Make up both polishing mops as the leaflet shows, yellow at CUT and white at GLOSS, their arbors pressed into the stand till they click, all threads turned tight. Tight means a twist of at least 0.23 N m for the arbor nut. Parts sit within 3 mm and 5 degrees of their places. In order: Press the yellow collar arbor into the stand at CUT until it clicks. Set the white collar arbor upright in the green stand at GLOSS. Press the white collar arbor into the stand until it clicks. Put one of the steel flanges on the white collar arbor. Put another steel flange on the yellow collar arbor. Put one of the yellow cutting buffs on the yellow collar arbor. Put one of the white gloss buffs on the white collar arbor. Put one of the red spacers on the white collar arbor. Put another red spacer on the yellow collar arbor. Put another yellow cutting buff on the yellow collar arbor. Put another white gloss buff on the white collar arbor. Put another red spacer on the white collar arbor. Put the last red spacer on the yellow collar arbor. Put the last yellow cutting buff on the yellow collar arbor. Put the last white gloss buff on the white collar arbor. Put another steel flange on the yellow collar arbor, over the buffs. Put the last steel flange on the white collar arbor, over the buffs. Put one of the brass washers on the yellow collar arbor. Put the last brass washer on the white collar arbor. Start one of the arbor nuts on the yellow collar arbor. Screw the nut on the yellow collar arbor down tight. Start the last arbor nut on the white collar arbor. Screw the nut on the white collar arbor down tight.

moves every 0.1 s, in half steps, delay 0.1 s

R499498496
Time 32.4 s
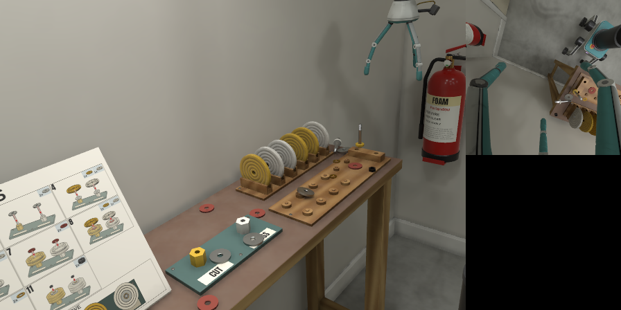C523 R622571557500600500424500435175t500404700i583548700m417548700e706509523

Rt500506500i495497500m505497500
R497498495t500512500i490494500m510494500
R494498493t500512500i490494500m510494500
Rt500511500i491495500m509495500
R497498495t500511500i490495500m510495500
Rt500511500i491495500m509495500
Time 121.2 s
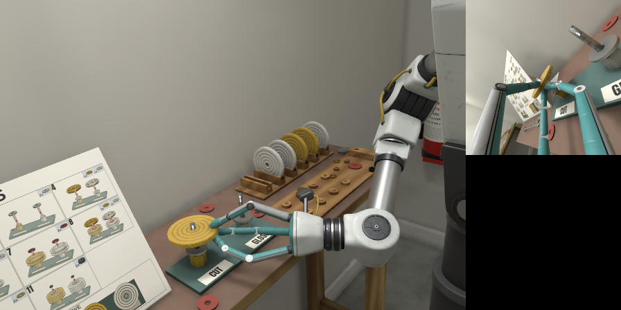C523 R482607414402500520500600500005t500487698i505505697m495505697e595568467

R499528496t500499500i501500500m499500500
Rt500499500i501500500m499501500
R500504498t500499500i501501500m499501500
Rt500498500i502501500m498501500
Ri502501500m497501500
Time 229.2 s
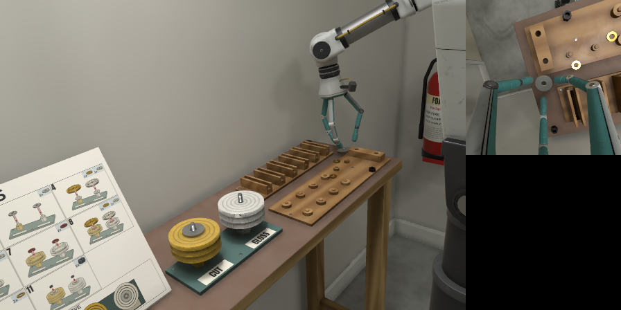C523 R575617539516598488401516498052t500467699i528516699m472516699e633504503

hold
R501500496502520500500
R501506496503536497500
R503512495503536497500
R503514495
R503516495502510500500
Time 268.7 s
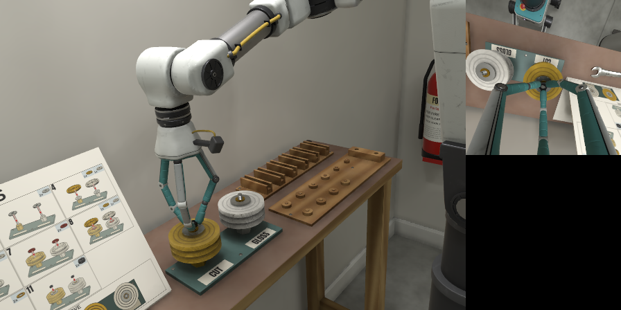C523 R471599415500600500405500470012t500487698i511506699m490506699e543503468

R502502498500658500500
R502502498500658500500
R502502498500658500500e505516503
R502502498500658500500
R499502496500656500500
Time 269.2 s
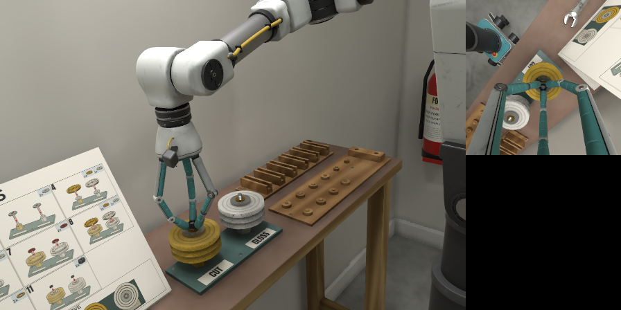C523 R471599415500600500421500561012t500487698i511506699m490506699e543506468

R499502496500656500500e507520503
R499502496500656500500
R499502496500652500500
R499502496500642500500e504522499
R499502496500602500500
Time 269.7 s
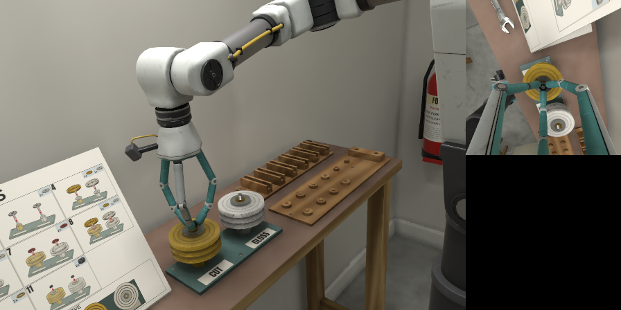C523 R471599415500600500513500599012t500487698i510506699m489506699e544509468

hold
R499502496500524500500
hold
hold
hold
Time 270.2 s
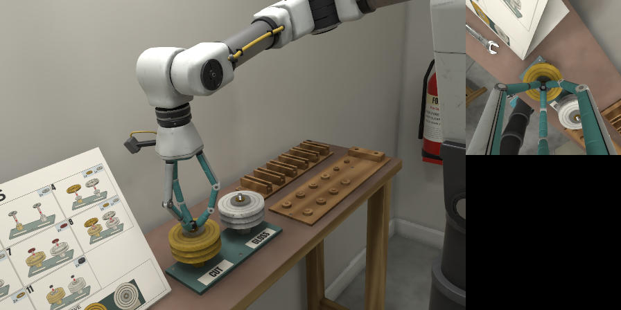C523 R471599415500600500546500589012t500487698i510506699m489506699e544511468

Rt500505499i492496497m508496498
R499500496500494500500t500499500i500500501m500500501
R499500496500458500500i501500500m499500500
R500500498500416500500t500498500i501500500m499500500e496486499
R500500498500376500500t500498500i501501499m499501499
R500498498502354500500t500497500i502501499m498502499
R500498498500342500500t500497500i503501500m498502499e493478497
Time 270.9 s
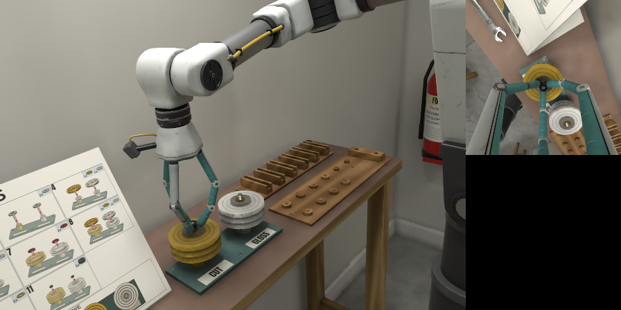C523 R471599415500600500504500600018t500484699i513508699m486507699e544509468

R499498496500338500500
R500498498500336500500i503501500m498501500
R502498498500336500500t500499500i502501500e498482500
R502498498500336500500t500499501m499501501
R501498496500336500500t500499501m499501501
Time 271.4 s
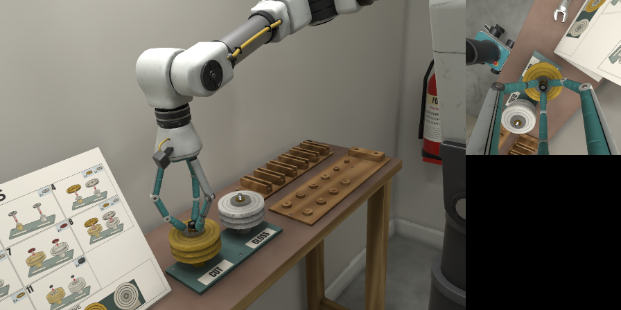C523 R471599415500600500412500548025t500481699i516510699m484509699e543505468

R501498496500336500500e495488497
R499498496500336500500
R500498498500336500500e495484497
R500498498500336500500
R500498498500336500500
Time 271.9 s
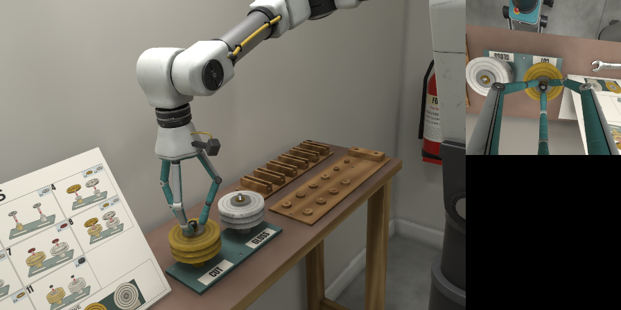C523 R471599415500600500418500442026t500481700i516510699m483510700e543502468

R500500498500336500500e498488498
R500500498500336500500
R500498498502336500500
R499498496502336500500e500490498
R501498496500336500500
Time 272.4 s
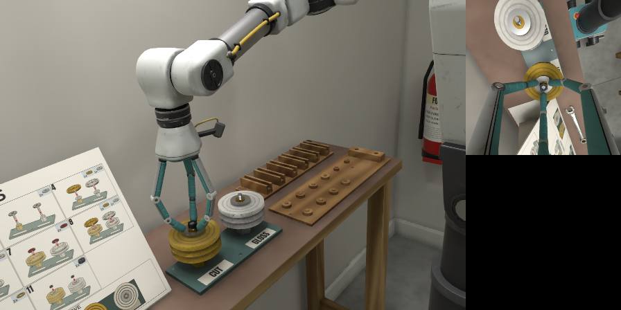C523 R471599415500600500505500400026t500481700i516510699m483510700e542501468

R501498496500336500500e497490497
R502498498500336500500t500503500i499499501m503498500
R500498498500344500500t500505500i494496501m507495500
R500500498500358500500t500505500i492495500m505497500e500494500
R500500498500400500500t500505500i495497500m505497500
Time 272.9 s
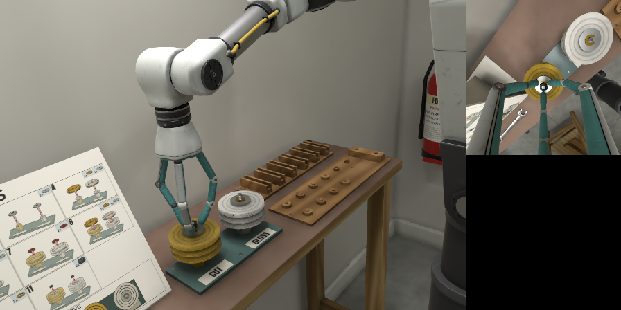C523 R471599415500600500592500460021t500483700i515508700m486508700e542499467

R500500498500450502500t500505500i499500499m500500499
R499500496500518502500t500505498i492495497m508496497
R500500498500576500500t500508496i486491494m514493494
R502500498500620500500t500509496i484490494m516492494e500506500
R500500498500644500500i484492494m514491495
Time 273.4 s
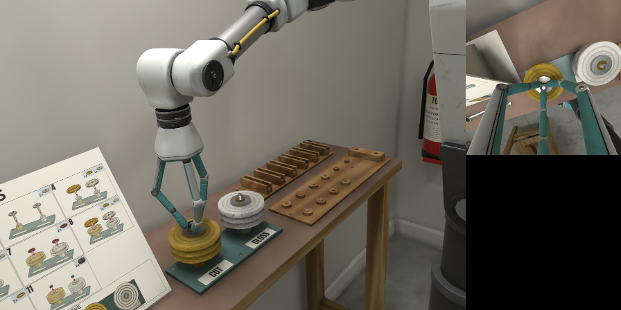C523 R471600415500600500598500479013t500488699i512506700m489507699e542500467

R500498498500656500500i484493494m513492495
R500498498500660500500i483493494m514491495e500508500
R500498498500662500500t500511496i481492492m516490493
R499498496500662500500t500512495i479490491m518489492
R499498496500662500500t500513495m519488492e502510502
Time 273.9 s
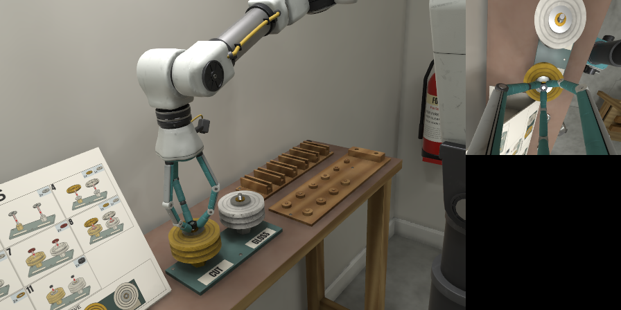C523 R471600415500600500540500408012t500488699i511506700m489507699e542500468

R499498496500662500500i478490491
R499498496500662500500m518489492e502508502
R499498496500664500500
R499498496500664500500e502508502
R499498496500664500500
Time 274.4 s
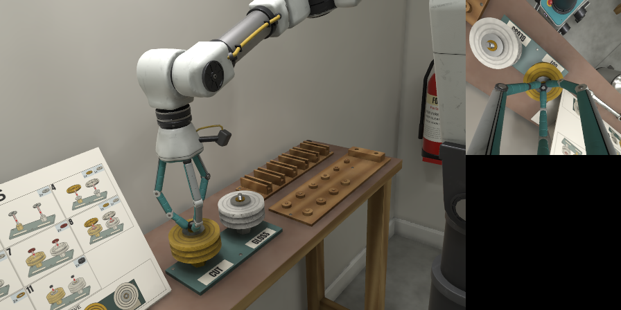C523 R471600415500600500436500423012t500488698i511506699m489506699e543503468

R499498496500662500500
R500498498500662500500e505514503
R500498498500662500500
R500498498500662500500
R499498496500662500500e502516500
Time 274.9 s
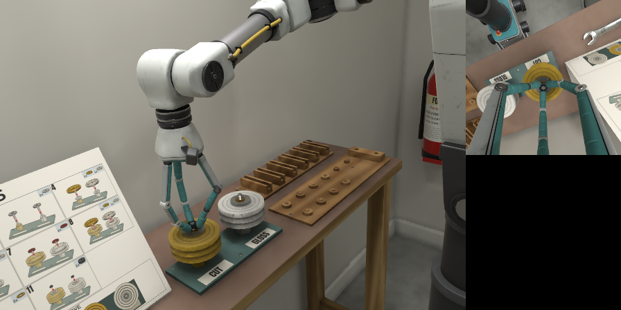C523 R471600415500600500406500534012t500488698i510506699m489505699e543506468

R499498496500662500500
R499498496500662500500i480490491m520491492
R500498498500662500500e504518501
R500498498500656500500
R500498498500640500500
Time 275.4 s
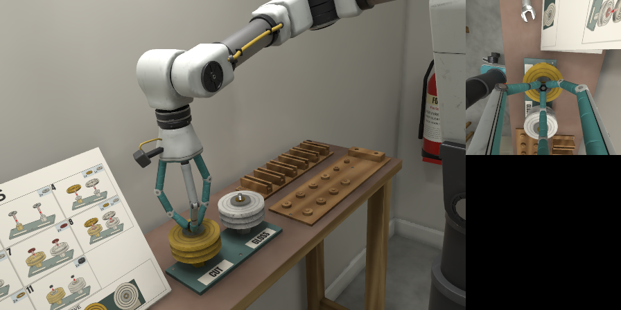C523 R471600415500600500488500599012t500488698i510506699m489506699e544510468

R499498496500600500500
Rt500508498i485493495m514493495
hold
Ri485493494
hold
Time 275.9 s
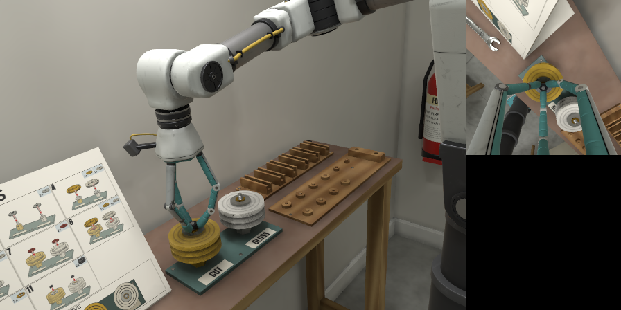C523 R471600415500600500541500591012t500488699i511506700m489506699e545512468

hold
Rt500504498i492496497m507496497
R500496498500494500500t500501500i500500501m501500500
R500496498500460500500t500499500i501500500m499500500e498490500
R500496498500420500500t500498500i501501500m499501500
R500498498502382500500t500498500i502501500m499501500e493478497
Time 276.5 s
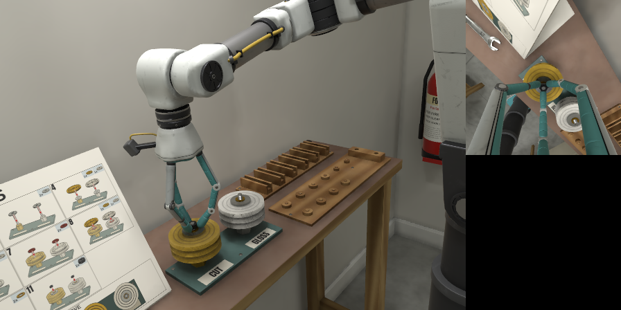C523 R471600415500600500537500593015t500487699i512507701m487507700e545511468

R502500498502360500500t500497500i502501500m498502500
R500498498500348500500t500495500i505503499m496503499
R499498496500344500500t500495500i504502499e496480499
R500498498500342500500m498501500
R502500498500342500500t500499500
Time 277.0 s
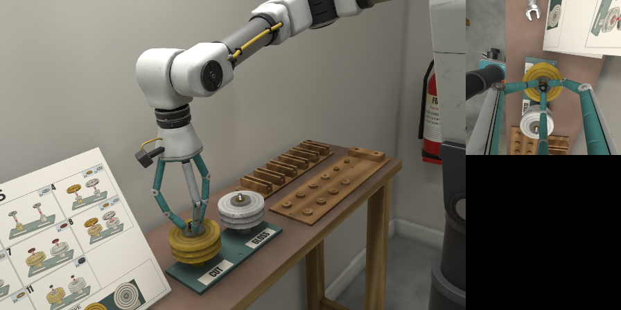C523 R471600415500600500449500586026t500481699i516510699m483510699e544508468

R501498496500340500500e498482500
R501498496500340500500
R500498498500342500500
R500498498500342500500e495484497
R500498498502342500500
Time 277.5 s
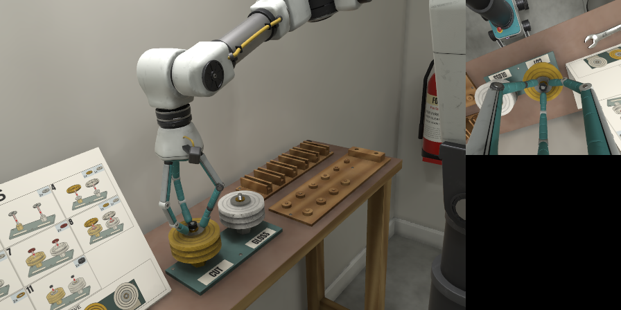C523 R471600415500600500400500496028t500480699i517510699m482510700e543504468

R500498498502342500500
R501500496502342500500
R502500498500342500500e498490498
R500498498500342500500
R500498498500342500500t500501501i498499500m503499500
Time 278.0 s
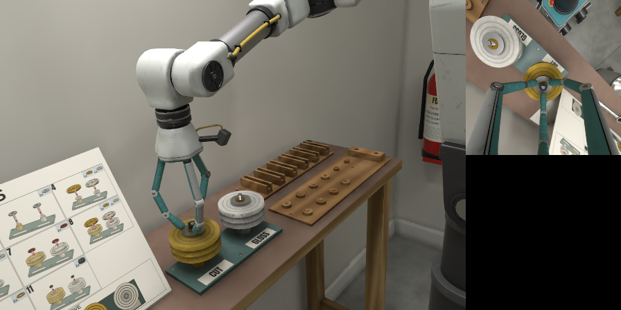C523 R471600415500600500466500406028t500480699i517510699m482510700e542501468

R499498496500348500500t500507501i493496500m508496500e495490495
R500498498500362500500t500503500i499499500m501499500
R500500498502402500500t500506498i493496498m507496498
R502500498500452500500t500509496i487492495m512493495
R502502498500518500500t500515495i479488492m520488492
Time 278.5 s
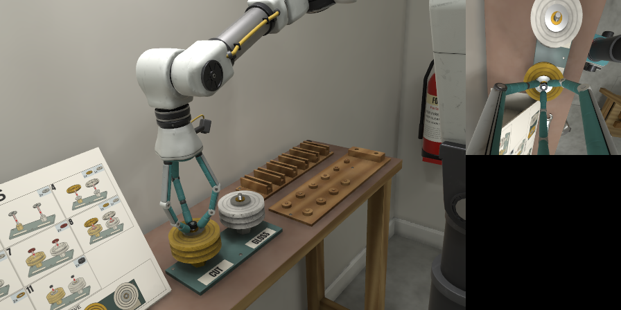C523 R471600415500600500554500416015t500486698i513507699m488507699e542500467

R500500498500574500500t500511497i484490494m516491494
R500500498500618500500t500508498i487493496m512493496e500506500
R500500498500642500500
R500500498500654500500
R502500498500656500500t500509497i484492494m514492494e500510500
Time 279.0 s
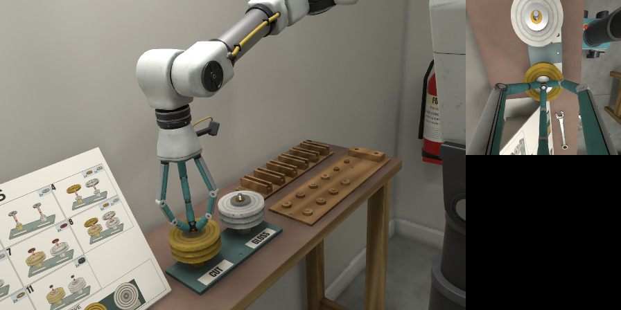C523 R471600415500600500509500400012t500487698i512506699m490506699e542501468

R500500498500658500500t500511496i483491493m516491493
R499500496500658500500t500513495i481490492m518490492
R499500496500658500500e500514498
R501500496500658500500t500512496m517491493
R499500496500658500500
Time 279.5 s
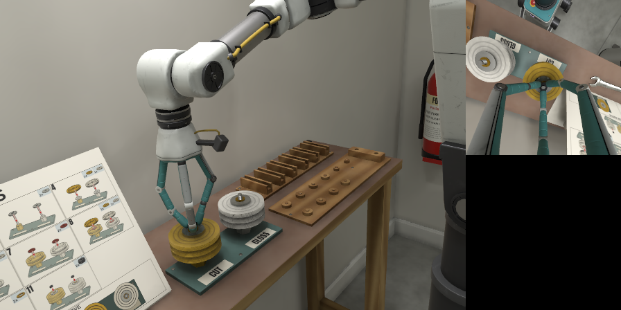C523 R471600415500600500417500444012t500487698i511506699m490505699e543503468

R499500496500660500500e505514503
R499500496500660500500
R499500496500660500500
R499500496500658500500e502516500
R499500496500658500500
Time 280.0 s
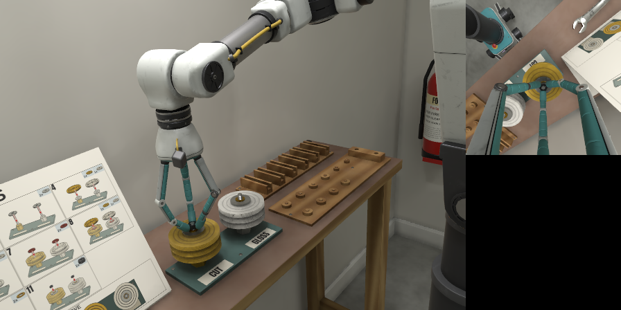C523 R471600415500600500412500547012t500487698i511506699m489505699e543506468

R499500496500658500500
R499500496500658500500e504520501
R499500496500652500500
R497500497500638500500
R497500497500596500500
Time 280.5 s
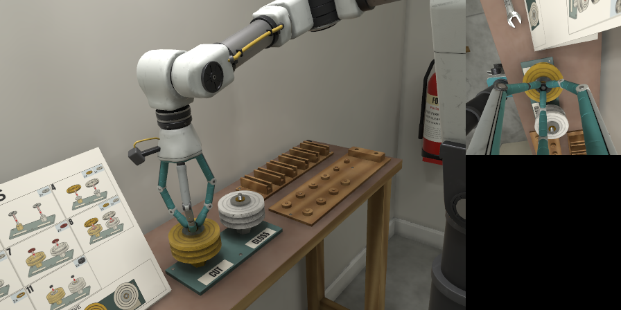C523 R471600415500600500509500600012t500488698i511507699m489505699e544511468

R497500497500554500500m519490492
hold
hold
hold
hold
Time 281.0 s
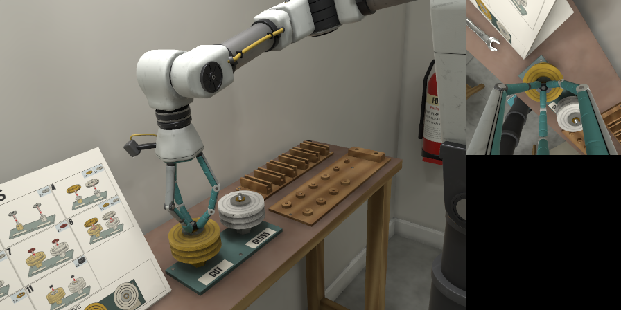C523 R471600415500600500541500591012t500488698i511507699m489506699e544512468

R500498498t500506498i491494496m510495496
R500496498502492500500t500501500i500500501m500500501
R500496498500460500500t500499500i501500500m499500500e498488500
R500498498500418500500t500498500i501501500m499501500
R500498498500382500500t500498499i502501499m499501499
R500500498500358502500t500497500m499502500e496480501
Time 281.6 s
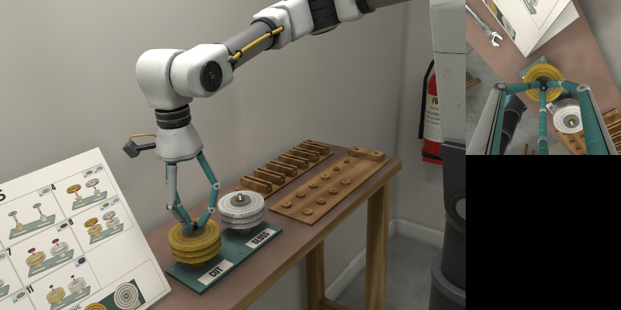C523 R471600415500600500526500597016t500486698i512508699m487506700e544511468

R500498498500348502500i502501500m498502500
R500498498500344500500
R502498498500342500500i502501500e493480497
R502498498502342500500t500499501m498501500
R500498498500342500500t500498501i502501500
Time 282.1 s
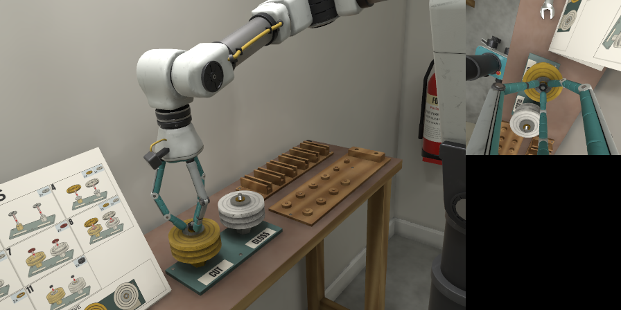C523 R471600415500600500425500566022t500483698i515510699m484509699e543506468

R501498496500342500500t500498501i502500501m499501500e495484497
R502500498500342500500
R500498498500340500500t500499500
R500498498500340500500t500499500
R500498498502340500500e498486498
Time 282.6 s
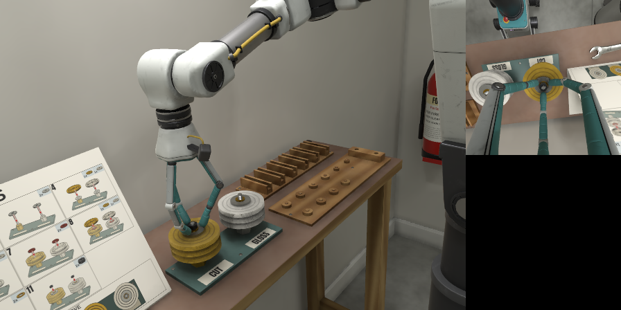C523 R471600415500600500403500475026t500481699i517510700m483510699e543504468

R502498498502342500500
R501498496502342500500
R501498496500342500500e498488498
R500498498500342500500t500502500i497498500m502499500
R500498498500350500500t500508500i495497500m507496500
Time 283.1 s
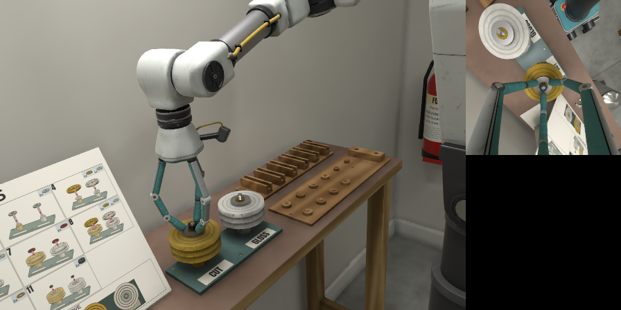C523 R471600415500600500477500403026t500481699i517510700m483510699e542502468

R502500498500364500500t500510500i495497500m504498500e495492495
R502500498500404500500t500505500i495497500m504498500
R502502498500452500500t500499500i495497500m500500499
R501502496500518500500t500505498i493496497m508496497
R499502496500574500500t500511496i489494495m513492495
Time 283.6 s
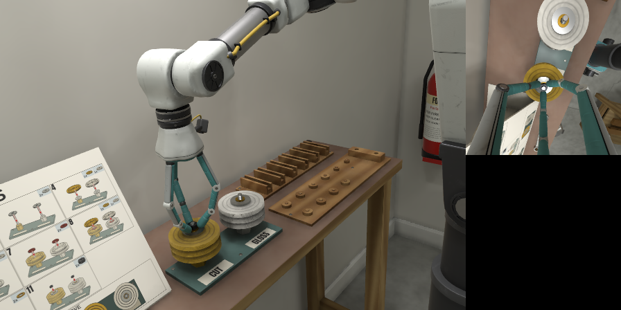C523 R471600415500600500555500417015t500487700i512507700m487507700e542500468

R500500498500618500500t500513496i488494495m514492495
R500500498500640500500i488494495e500508500
R500498498500652500500t500512496i486493494m513491495
R499498496500656500500t500510497i487494495m512491496
R499498496500658500500t500511496i486493494m512490495e502512502
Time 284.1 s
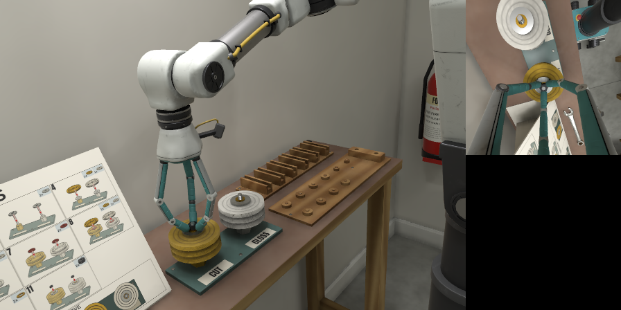C523 R471600415500600500488500401012t500488699i511506699m489507699e542501468

R500498498500658500500t500513496i484492494m514489494
R500500498500658500500t500515495i482491493m516488493
R500500498500658500500t500515494i481491492m517488492e502512502
R500500498500660500500
R500498498500660500500i482490492m517487492
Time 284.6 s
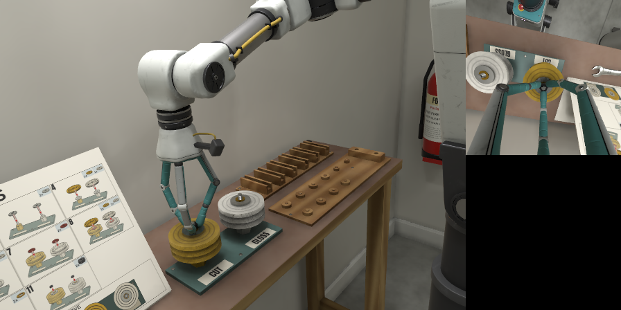C523 R472600415500600500407500463012t500488699i511506699m489507699e543504468

R500498498500660500500e502512502
R500498498500658500500
R500498498500658500500
R500498498500658500500
R500498498500658500500t500513496i484493494m513489494e504516501
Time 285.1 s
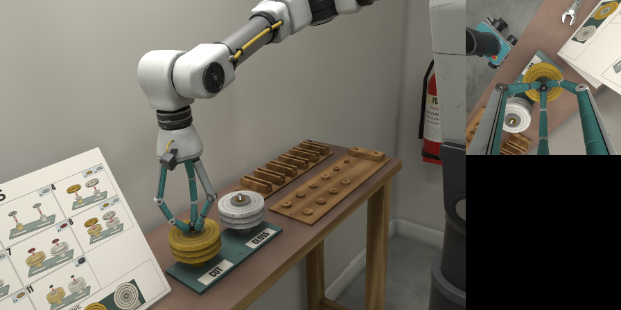C523 R471600415500600500431500573012t500488699i511506699m489506699e544508469

R500498498500658500500t500514495i483492493m515488493
R500498498500652500500t500515495i482491493m517488493
R500500498500638500500
R500498498500596500500t500513496i485492494m514490494
R502498498500554500500t500511496i489494495m511491495
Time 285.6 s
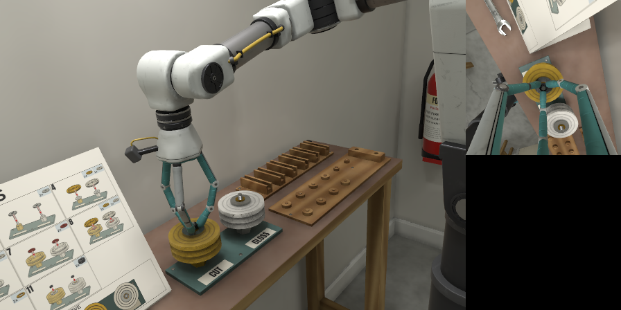C523 R471600415500600500526500596012t500488699i510506699m488506699e545512469

R502498498m512491495
hold
Ri489493495
hold
Rt500506498i494497498m506496498
Rt500501500i500501500m500500501
R500496498500478500500t500499500i501501500m499500500e498488500
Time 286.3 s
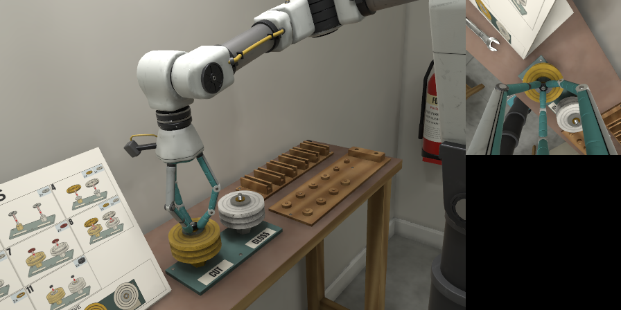C523 R471600415500600500541500591014t500487699i511507699m488506700e545513469

R500496498500440500500t500498500i501501500m499501500
R500498498502398500500t500498500i502501500m498501500
R502498498502368500500t500498500i502501500m498501500e496480499
R502498498500352500500t500496500i504502500m497502500
R502498498500346500500t500496500m497502500
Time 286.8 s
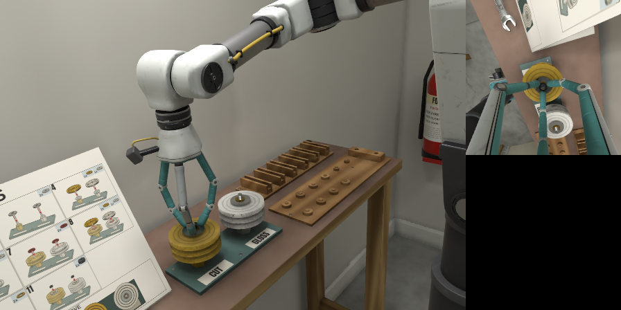C523 R471600415500600500489500599020t500484699i514508699m485507700e544510468

R502498498500344500500m498502500e496480499
R502500498500342500500i501501500
R499498496500342500500
R499498496500342500500e493482495
R500498498500342500500
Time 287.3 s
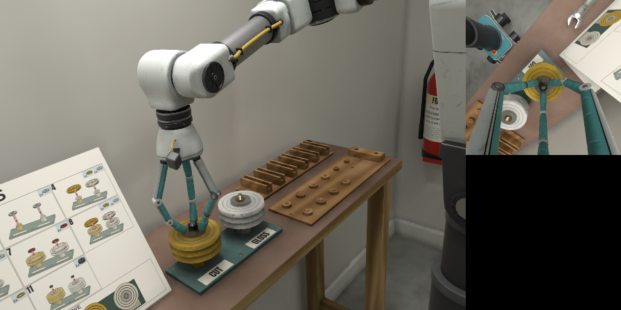C523 R471600415500600500407500538026t500480699i517510699m483510700e544506468

R500498498500342500500
R502498498500340500500e493486495
R500498498500340500500
R500498498502340500500
R501498496500342500500e498488498
